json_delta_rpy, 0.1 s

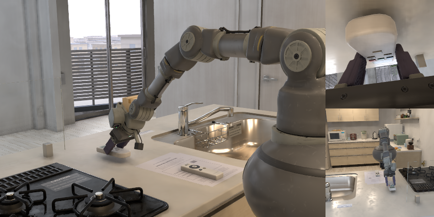R 793 -74 43, 68 1 -73, -1 100 0, 53. Camera -293 851 461, 66 -73 -19, -74 -67 -2

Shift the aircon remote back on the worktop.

{"arm": {"position": {"x": 0.1, "y": 0.1, "z": -3.3}, "grip": 0.46}}
